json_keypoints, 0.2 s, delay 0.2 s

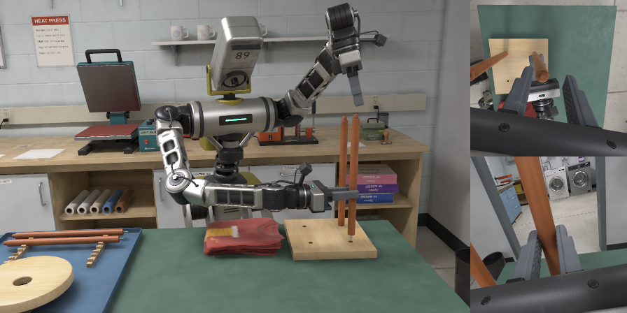R 543 188 167, 18 98 0, 98 -18 0, 19. L 547 194 413, 19 17 -97, 86 -49 8, 37. Base. Camera 1479 -404 553, -93 27 -25, 29 96 -3
{"right": {"points": [521.7, 69.7, 167.4, 523.8, 191.3, 167.3, 562.0, 184.4, 167.5]}, "left": {"points": [523.5, 173.7, 528.5, 571.1, 180.3, 415.0, 522.1, 208.3, 410.2]}, "base": [0.0, 0.0, 0.000]}

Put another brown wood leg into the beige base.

{"right": {"points": [521.1, 70.0, 166.2, 532.4, 189.9, 166.3, 552.1, 186.3, 166.3]}, "left": {"points": [523.2, 173.5, 528.5, 572.0, 183.1, 415.7, 520.6, 205.9, 409.5]}}
